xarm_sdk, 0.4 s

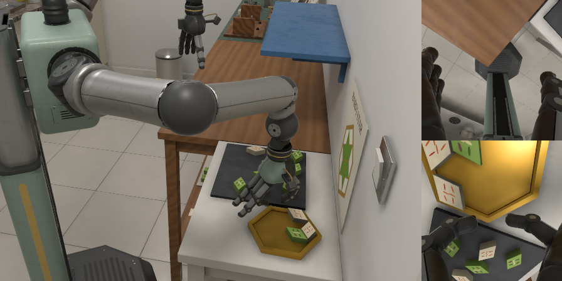R 498 -447 59, 2 -2 -100, -100 6 -2, 33, tips 0 -26 129, 23 101 131, 0 24 131, -23 98 133. L 473 108 272, 0 0 -100, 0 -100 0, 126, tips 0 76 145, 23 -74 147, 0 -74 147, -23 -74 147. Base. Camera 34 -1141 741, 32 79 -52, 93 -37 2
right.set_servo_cartesian([498.2, -447.4, 59.3, -179.1, -1.0, -93.7])
right.set_gripper_position(220)
right.move_thumb(0.0, -26.3, 129.1)
right.move_index(23.0, 100.5, 131.0)
right.move_middle(0.0, 24.1, 131.0)
right.move_ring(-23.0, 98.1, 133.1)
left.set_servo_cartesian([472.8, 107.8, 272.3, -179.9, 0.1, 0.0])
left.set_gripper_position(850)
left.move_thumb(0.0, 75.7, 144.9)
left.move_index(23.0, -74.0, 146.6)
left.move_middle(0.0, -74.0, 146.6)
left.move_ring(-23.0, -74.0, 146.6)
base.move(0.0, 0.0, 0.0)

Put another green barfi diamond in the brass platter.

right.set_servo_cartesian([478.9, -353.3, 56.4, -179.2, -1.0, -92.3])
right.set_gripper_position(221)
right.move_thumb(0.0, -26.8, 129.2)
right.move_index(23.0, 103.1, 128.6)
right.move_middle(0.0, 24.2, 130.9)
right.move_ring(-23.0, 103.9, 127.3)
left.set_servo_cartesian([473.0, 107.5, 272.3, -179.9, 0.1, 0.0])
base.move(0.1, -0.1, 0.0)
